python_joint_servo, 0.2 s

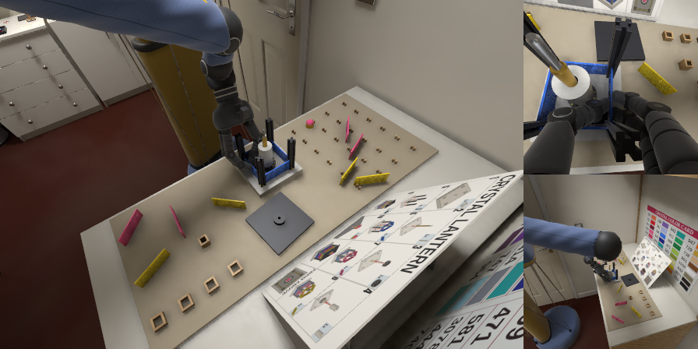R joints 84 49 -124 124 -67 -57 -85, 614 -358 939, 47 -27 -84, -36 -93 10, 0, tips 0 -11 175, 15 9 177, -15 9 177. Torso joints 928. Base. Camera 952 -676 1472, -41 45 -79, 80 60 -7
arm.servo_j([1.462, 0.863, -2.172, 2.168, -1.168, -0.987, -1.492])
arm.gripper.move(0.000)
arm.move_thumb(0.000, -0.011, 0.175)
arm.move_index(0.015, 0.009, 0.177)
arm.move_middle(-0.015, 0.009, 0.177)
torso.move(0.928)
base.move(0.000, 0.000, 0.000)

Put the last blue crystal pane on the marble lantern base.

arm.servo_j([1.463, 0.868, -2.172, 2.169, -1.161, -0.987, -1.502])
arm.move_thumb(0.000, 0.009, 0.165)
arm.move_index(0.015, -0.007, 0.170)
arm.move_middle(-0.015, -0.008, 0.170)
